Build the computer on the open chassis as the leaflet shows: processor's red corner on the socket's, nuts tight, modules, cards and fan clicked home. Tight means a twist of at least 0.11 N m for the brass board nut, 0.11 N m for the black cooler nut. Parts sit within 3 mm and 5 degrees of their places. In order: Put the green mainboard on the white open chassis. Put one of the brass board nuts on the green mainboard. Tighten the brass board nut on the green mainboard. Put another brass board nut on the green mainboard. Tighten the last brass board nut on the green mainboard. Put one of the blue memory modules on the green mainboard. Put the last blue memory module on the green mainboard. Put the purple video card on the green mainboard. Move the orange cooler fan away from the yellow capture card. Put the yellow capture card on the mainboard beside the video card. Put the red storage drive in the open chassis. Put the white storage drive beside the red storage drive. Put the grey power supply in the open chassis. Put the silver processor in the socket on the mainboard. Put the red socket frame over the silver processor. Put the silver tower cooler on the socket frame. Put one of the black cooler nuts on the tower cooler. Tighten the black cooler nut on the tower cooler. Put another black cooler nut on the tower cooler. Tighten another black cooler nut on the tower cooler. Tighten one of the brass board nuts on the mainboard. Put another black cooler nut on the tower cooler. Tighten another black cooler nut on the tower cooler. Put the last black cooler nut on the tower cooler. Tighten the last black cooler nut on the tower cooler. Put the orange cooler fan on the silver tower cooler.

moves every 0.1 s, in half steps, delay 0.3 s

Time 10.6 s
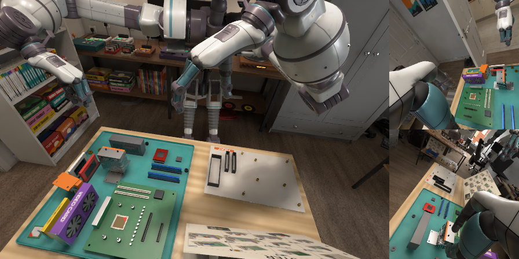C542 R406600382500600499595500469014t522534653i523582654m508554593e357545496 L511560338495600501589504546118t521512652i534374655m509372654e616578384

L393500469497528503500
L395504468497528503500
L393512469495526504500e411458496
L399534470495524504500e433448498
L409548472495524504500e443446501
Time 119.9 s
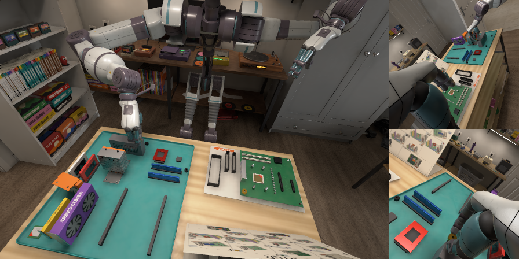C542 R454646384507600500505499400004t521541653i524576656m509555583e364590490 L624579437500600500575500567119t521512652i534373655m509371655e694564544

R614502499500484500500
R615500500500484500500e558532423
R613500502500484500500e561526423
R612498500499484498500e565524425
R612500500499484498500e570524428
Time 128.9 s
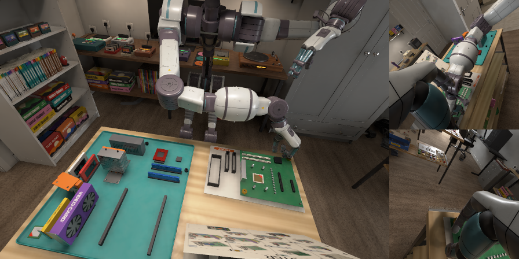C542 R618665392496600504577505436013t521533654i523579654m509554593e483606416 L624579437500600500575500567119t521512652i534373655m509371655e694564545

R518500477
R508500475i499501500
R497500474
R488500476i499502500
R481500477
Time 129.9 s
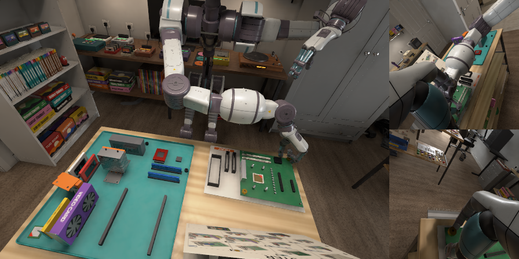C542 R622665385496600504577506437017t521533654i522588656m509554593e490604416 L624579436500600500575500567119t521512652i534373655m509371655e694564544

R493500535i501492498
R510500536i500495499
R524500529i499501501
R531500516i499503501e530496501
R533502499e533492501
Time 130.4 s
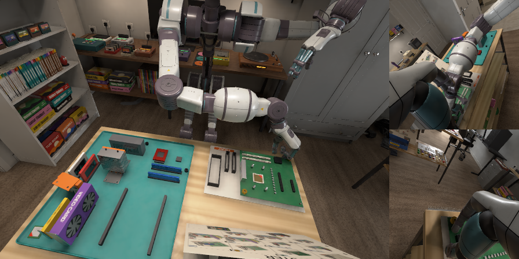C542 R617665391496600504577505436013t521533654i523580654m509554593e483606416 L624579437500600500575500567119t521512652i534373655m509371655e694564544

R528500484i500502500
R518500477
R508500475
R497500474
R489500475
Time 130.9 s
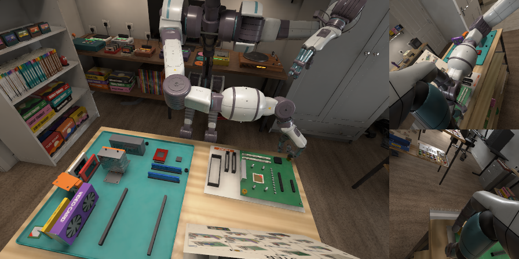C542 R625665391495600504577506437014t521533654i523582655m509554593e491605416 L624579437500600500575500567119t521512652i534373655m509371655e694564544

R481500477i499501500
R475500482i499499500
R470500492i499496500
R469500503i500494499
R469502516i500492499e468500496
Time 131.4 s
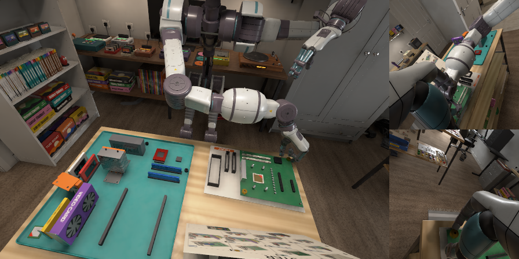C542 R623665386496600504577506437017t521534654i523588655m509554593e491604416 L624579437500600500575500567119t521512652i534373655m509371655e694564545

R474502522i501491498
R487500516
Ri500495499
R501500502i499501500
Ri499503501
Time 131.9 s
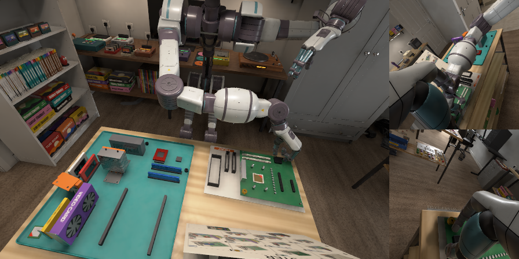C542 R616665388496600504577505436014t521533654i523581655m509554593e483605415 L624579437500600500575500567119t521512652i534373655m509371655e694564544

R501500504
R505498519
R513498531i500501500
R523500528
R531502516
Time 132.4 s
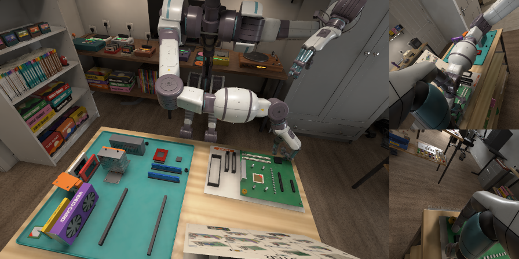C542 R616665389496600504577506436014t521533654i523582655m509554593e483605415 L624579437500600500575500567119t521512652i534373655m509371655e694564544

R533502499
R528500484e530490501
R518500477
R508498475
R497500474
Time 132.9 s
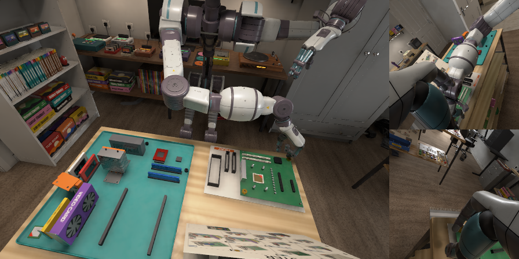C542 R624665392495600504577506436014t521534654i523583655m509554593e490605416 L624579437500600500575500567119t521512652i534373655m509371655e694564544

R489500475
R481502477
R475502482
R470500492i499496499
R469500503i500494499
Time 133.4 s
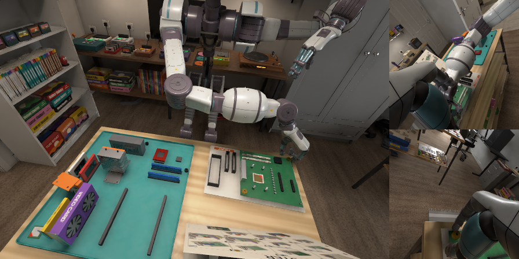C542 R625665387496600504577506437016t521534654i523586655m509554593e492604416 L624579437500600500575500567119t521512652i534373655m509371655e694564545

R468500514i500492499
R475500526i501492499e472500497
R493500535i500492499e487500497
R511500535i500497499e506502501
R524500529i500502500
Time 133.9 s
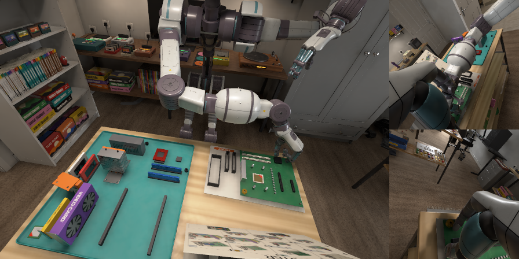C542 R616665387496600504577505436015t521533654i523582655m509554593e483605416 L624579436500600500575500567119t521512652i534373655m509371655e694564544

R531500516
R531502497
R527500485
R518498477
R508500475
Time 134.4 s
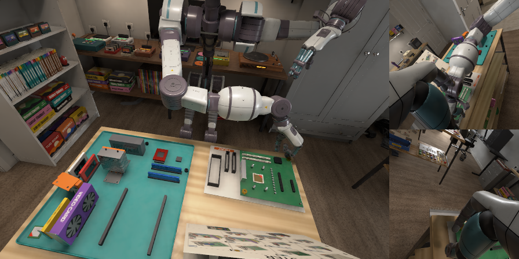C542 R622665393496600504577506437014t521533654i523582655m509554593e489606416 L624579437500600500575500567119t521512652i534373655m509371655e694564544

R498500473i499501500
R489500475
R481500477i499501501
R473502483i499499500e476494494
R471502493i500496500
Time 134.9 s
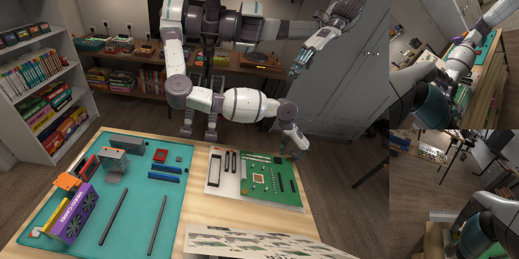C542 R625665388496600504577506437015t521533654i523584655m509554593e492605416 L624579437500600500575500567119t521512652i534373655m509371655e694564545

R470500502i500494499
R470500514i500493499
R475500526i501492498
R491500536i501493498
R508500538i500495499
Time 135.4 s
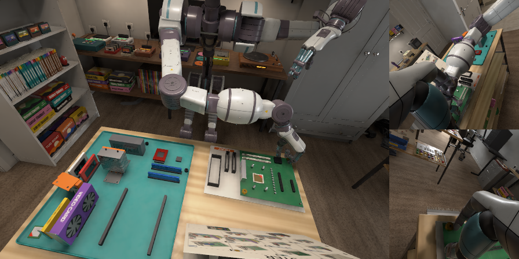C542 R618665385496600504577505436017t521533654i522587656m509554593e487604415 L624579436500600500575500567119t521512652i534373655m509371655e694564544

R524500529i500501500
R533502514e531496503
R533502499i499503501e533492501
R527500485
R518500477
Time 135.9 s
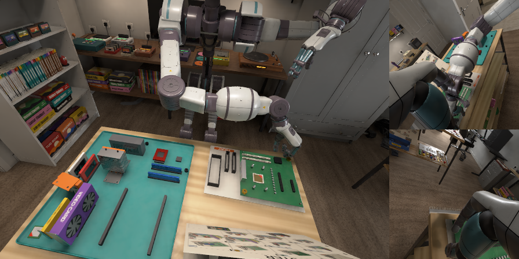C542 R620665393496600504577506436013t521533654i523580654m509554593e485606416 L624579437500600500575500567119t521512652i534373655m509371655e694564544

R508498475i500501500
R497500474
R489500475
R481500477
R475502482
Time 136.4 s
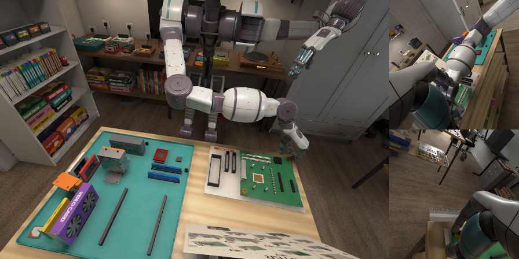C542 R625665389495600504577506437015t521534654i523583655m509554593e492605416 L624579437500600500575500567119t521512652i534373655m509371655e694564545

R470502492i499496499
R470500504i500494499
R469500516i500493499e468498496
R475500526i501492498
R493500535i501493498
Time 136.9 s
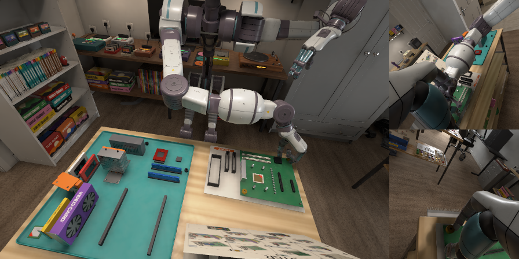C542 R620665385496600504577506437017t521534654i522588656m509554593e488605416 L624579436500600500575500567119t521512652i534373655m509371655e694564544

R510502536i500497499
R524500529i500502501
R528500518
R518500509
hold
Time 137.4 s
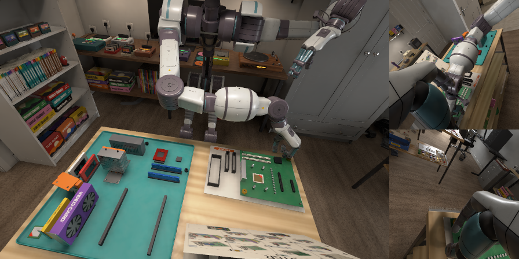C542 R618665392496600504577505436013t521533654i523580654m509554593e484606416 L624579437500600500575500567119t521512652i534373655m509371655e694564545

hold
hold
R514500491
R524500482
R520500478
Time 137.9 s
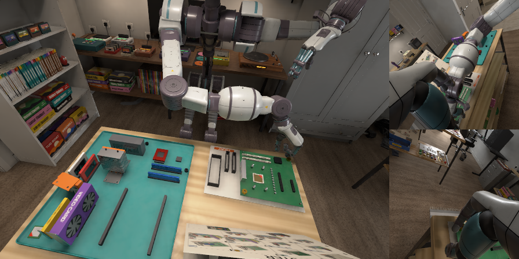C542 R621665394496600504577506436014t521533654i523582655m509554593e487606416 L624579437500600500575500567119t521512652i534373655m509371655e694564544

R511500475e512490498
R499500474i499501500e502490496
R489498475
R482500476i499502500
R476500481
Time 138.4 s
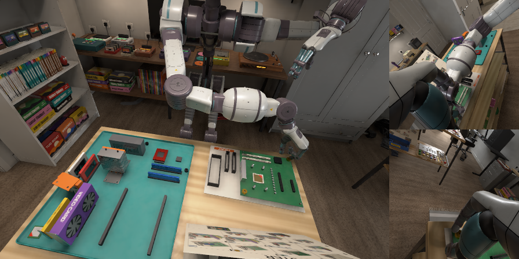C542 R625665389495600504577506437014t521533654i524581655m509554593e492605416 L624579437500600500575500567119t521512652i534373655m509371655e694564544

R471502490i499496499
R469500500i500494499
R469500513i500493499
R474500525i501492499
R489500533i500492499
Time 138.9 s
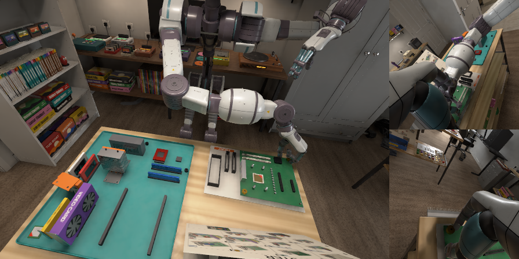C542 R620665385496600504577506437017t521534654i522588655m509554593e488604416 L624579436500600500575500567119t521512652i534373655m509371655e694564544

R507500536i500495499e500500500
R523500530i500501500
R531500518
R533502501500500500500i499503501
R528500487
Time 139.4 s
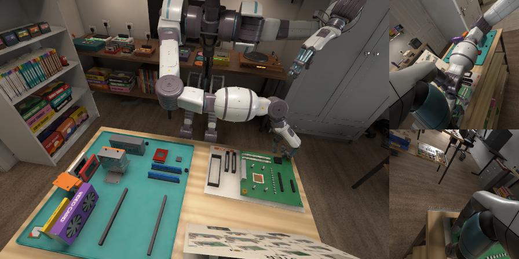C542 R618665392496600504577505436013t521533654i523579654m509554593e483606416 L624579437500600500575500567119t521512652i534373655m509371655e694564544

R519500479i500501500
R511500475
R499500474i500502500
R491500474
R482500476
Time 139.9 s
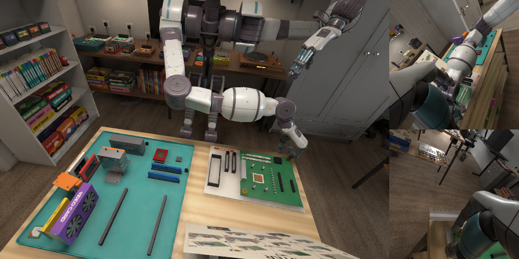C542 R625665390496600504577506437013t521534654i523581654m509554593e492606417 L624579437500600500575500567119t521512652i534373655m509371655e694564544

R476500481i499500500e479492494
R471500490i499497500
R469500500i499495499
R469500513i500493499
R474500525i501493499
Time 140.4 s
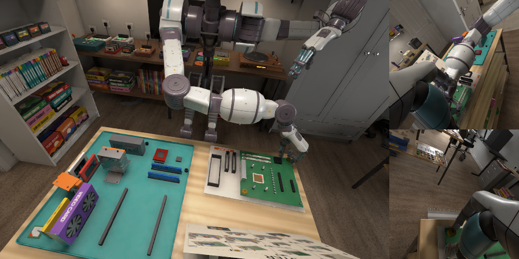C542 R622665385496600504577505437017t521534654i522588656m509554593e490605416 L624579436500600500575500567119t521512652i534373655m509371655e694564544

R490500535i501493499
R505500535
R522500529i500501500
R531502518e531496503
R534502503e535492502
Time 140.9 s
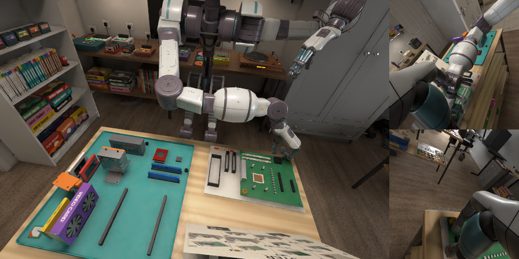C542 R617665390496600503577505436014t521533654i523581655m509554593e483606416 L624579437500600500575500567119t521512652i534373655m509371655e694564544

R530500486
R519500479i500501500
R509498474
R499500474
R491500476
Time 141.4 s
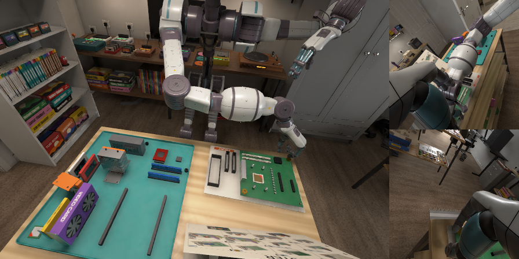C542 R624665391496600504577506436014t521533654i523582655m509554593e490605416 L624579437500600500575500567119t521512652i534373655m509371655e694564544

R482500476i499502500
R475502479
R470502489i499497500
R470500502i499495499
R469500513i500492499
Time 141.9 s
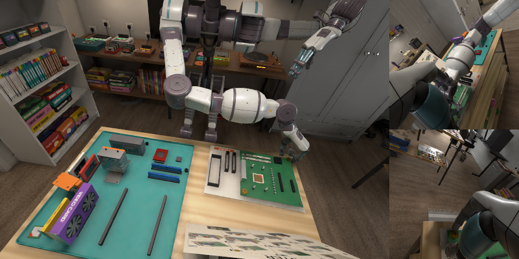C542 R624665386496600504577505437017t521533654i523587655m509554593e491605416 L624579437500600500575500567119t521512652i534373655m509371655e694564545

R475500523i500492499e471500496
R491500533i500493499e486500499
R507500536e501502502
R522500529i500501500
R531502518i500503500
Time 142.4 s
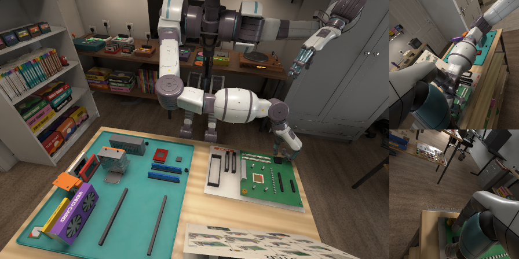C542 R616665388496600503577505436014t521533654i523582655m509554593e483605416 L624579437500600500575500567119t521512652i534373655m509371655e694564544

R533502501
R528500487
R519500479
R511500475
R499500474
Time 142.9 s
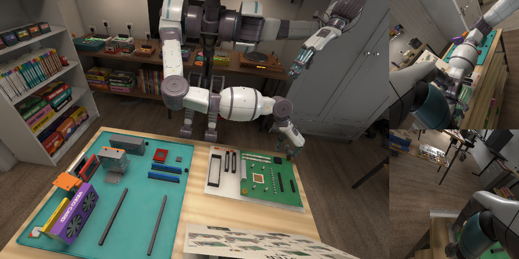C542 R623665392496600504577506437014t521533654i523583655m509554593e488606416 L624579437500600500575500567119t521512652i534373655m509371655e694564544

R491498474
R482500476i499500501
R476502484i499498500e481494495
R472502492e474494493
R470500502i500494499
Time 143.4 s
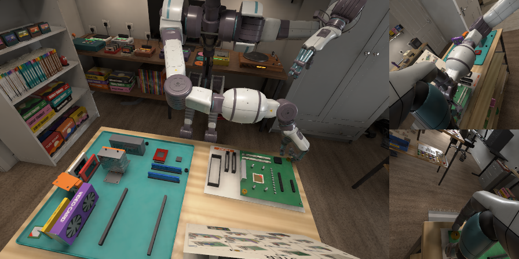C542 R625665387496600504577505437016t521534654i523586655m509554593e492605417 L624579437500600500575500567119t521512652i534373655m509371655e694564545

R469502513i500493499
R473500520i500492499
R484500518i500492499
Ri500495499
Ri500501500
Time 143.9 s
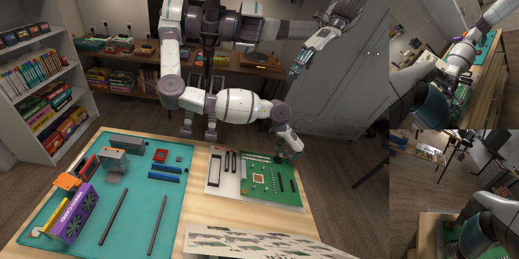C542 R617665386496600503577505436016t521533654i522585655m509554593e485605415 L624579436500600500575500567119t521512652i534373655m509371655e694564544

Ri500503500
R500500500
hold
R510500515
R528498539
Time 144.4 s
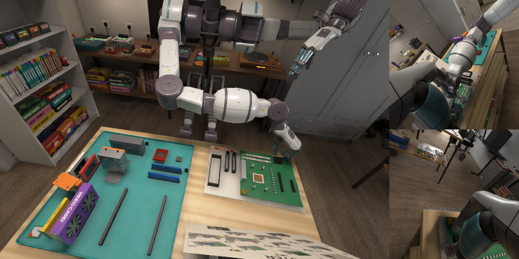C542 R616665388496600504577505436014t521533654i523581655m509554593e483606416 L624579437500600500575500567119t521512652i534373655m509371655e694564544

R545498538
R555502506i499503501e554494505
R544502484500492500500
R519500479499478496500i500501500
R499502480499468493500
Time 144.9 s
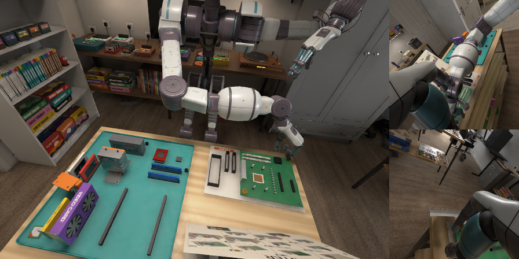C542 R623665393496600504577505436014t521534654i523582655m509554593e487607416 L624579437500600500575500567119t521512652i534373655m509371655e694564544

R492500481498466491500
R493500482498464491500
R497502484496464493500
R499502483496466493500e489494496
R497502481496466493500e492496496
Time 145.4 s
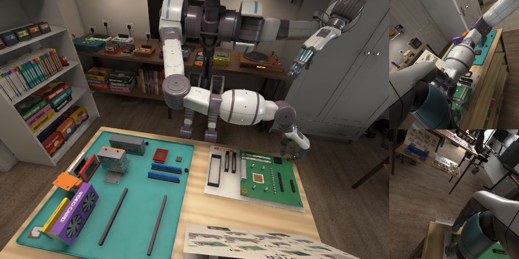C542 R626665388499600502590501456015t521534654i523583655m509554593e490605416 L624579437500600500575500567119t521512652i534373655m509371655e694564544

R494500484498474494500e494500499
R496502493499488496500e496502501
R499502498
hold
Rt500499500
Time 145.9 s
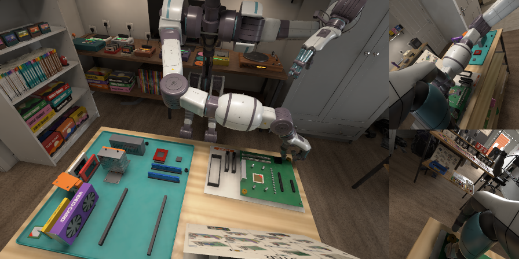C542 R626665384505600499598495483015t521534654i523583655m509554593e488604415 L624579437500600500575500567119t521512652i534373655m509371655e694564544

Rt500504500i500496500
Rt500506500i500495500
Ri500495500
Rt501506500i501495500
Rt501505500i501495500
Rt501501500i501495500
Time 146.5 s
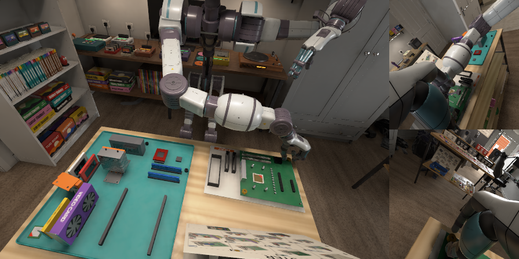C542 R626665384505600499598495484009t521537654i523580655m509554593e488604415 L624579437500600500575500567119t521512652i534373655m509371655e694564544

Rt500502499i500499500
Rt501508498i501494498m500500498
Rt501514496i501489496m500499496
Rt502518495i502485495
Rm500500496
R501504502501500502500m500500496
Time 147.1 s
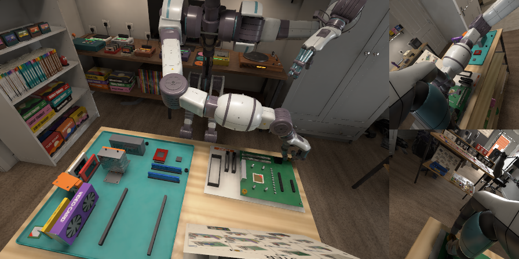C542 R626665384505600499598495483004t521540654i524575655m509554592e488604415 L624579437500600500575500567119t521512652i534373655m509371655e694564544

R501506502501504502500m500500496
R503506500500514500500m500500496
R500504500500522500500
R500504500500524500500m500500496
R502504499500524500500
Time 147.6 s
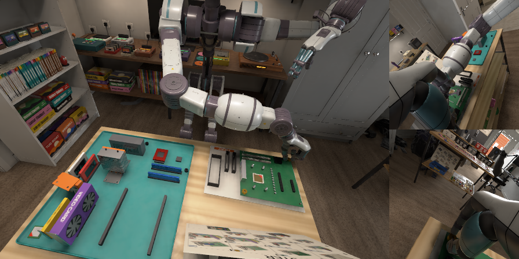C542 R626665384505600500598495481002t520541653i524574655m509554586e488604415 L624579437500600500575500567119t521512652i534373655m509371655e694564544

R500504500500526500500t505516495m500500496
R500504500499526498500
R502504499499524498500
R502504499500524500500m500502498
R500504500500526500500e507508505
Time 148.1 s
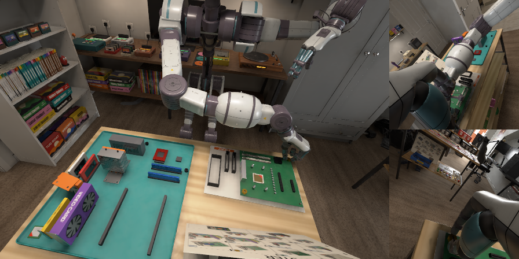C542 R626665384505600499590495458002t518542653i524574655m509554580e487606416 L624579437500600500575500567119t521512652i534373655m509371655e694564545

R499504498498526501500t509516496
R500504497498526501500
R499504498500526500500
R499504498500526500500
R499504498498526501500
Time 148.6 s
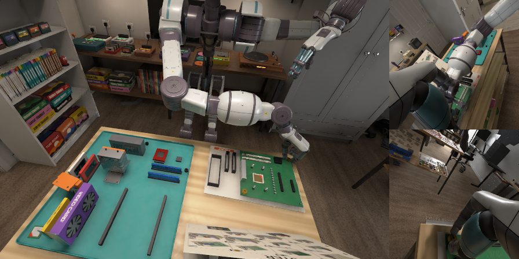C542 R626665384504600498580495441003t517541653i524574655m509556578e488608417 L624579437500600500575500567119t521512652i534373655m509371655e694564545

R499504498498526501500
R500504500498526501500t511517496i502487496e515508506
R501504502500524500500
R503504503500524500500
R505504503500526500500
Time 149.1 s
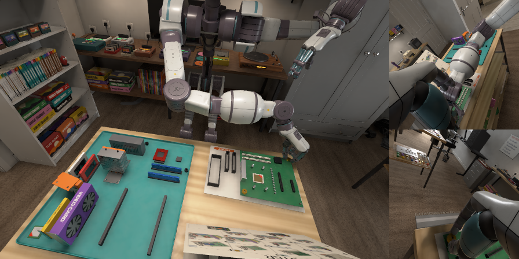C542 R626665384503600497565495424003t518542653i524574655m509556578e491611419 L624579437500600500575500567119t521512652i534373655m509371655e694564544

R507504505498526501500
R505504503498524501500
R505504503500524500500e525504508
R505504503500526500500
R507504502498520501500t511515495
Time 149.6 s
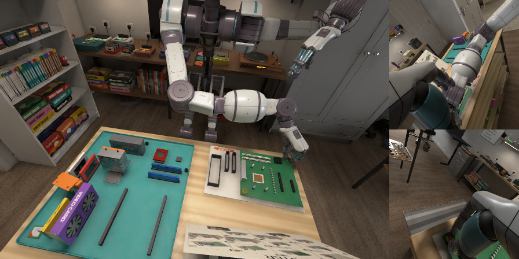C542 R625665384502600496546496411002t518543653i524574655m509556578e495614421 L624579437500600500575500567119t521512652i534373655m509371655e694564544

hold
Rt513515495
R504504502499502498500
hold
hold
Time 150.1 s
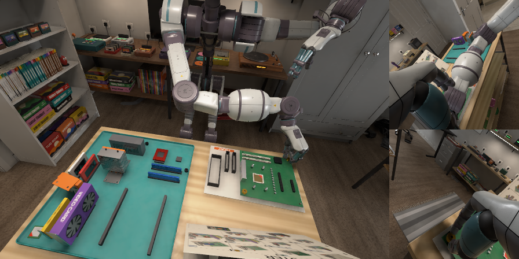C542 R625665384501600496533496406002t517542653i525574655m509556578e500615423 L624579437500600500575500567119t521512652i534373655m509371655e694564544

R502500499500500500500
hold
R502502499
hold
R500500500500500500500
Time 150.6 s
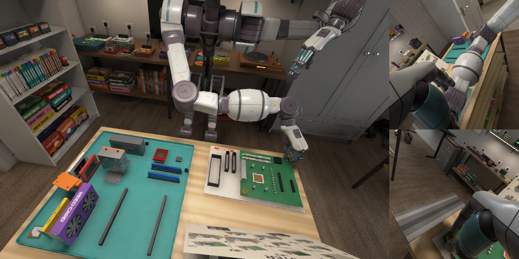C542 R625665384501600495533495406004t523541653i525574655m509556578e500615423 L624579437500600500575500567119t521512652i534373655m509371655e694564545

Rt504516495
hold
hold
Ri501487496
Rt502507498i501494498
Rt500499500i501500500
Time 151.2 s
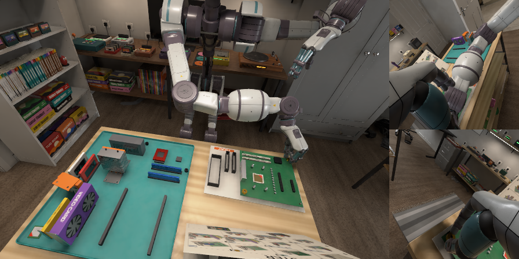C542 R625665384501600495533495406004t524541653i524574655m509556578e499615423 L624579437500600500575500567119t521512652i534373655m509371655e694564545

Ri500501500
Ri500501500
Rt501500500
Rt501499500i500501500
Rt500495500i499505500m500500502
Rt499494500i499506500m500499507
Rt498496500m500498509
Rt498499500i499502500m500498509
Rm499500507
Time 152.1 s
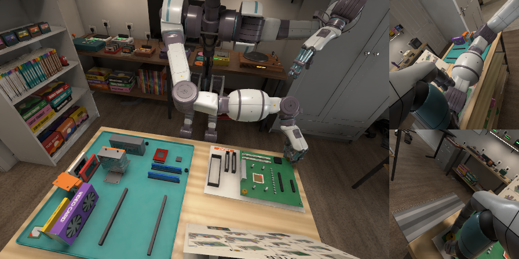C542 R625665384501600495532495406010t524537653i524579655m509556579e499615423 L624579437500600500575500567119t521512652i534373655m509371655e694564545

Rm499500505
R503500500500496500500t499500500
R504502502500492500500m500500502
R503500500500482500500
R503498500502472499500
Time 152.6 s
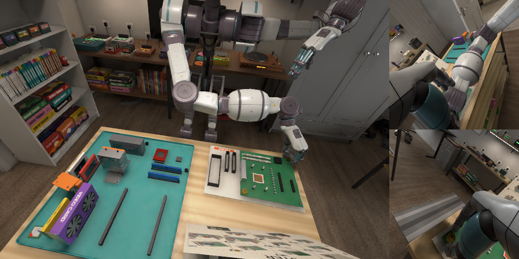C542 R625665384501600495533495406014t522534654i523582655m508554591e499615423 L624579437500600500575500567119t521512652i534373655m509371655e694564545

R500498500502466499500
R500498500502462499500
R499500498501462502500e472480485
R500500497502464499500
R500500497502464499500
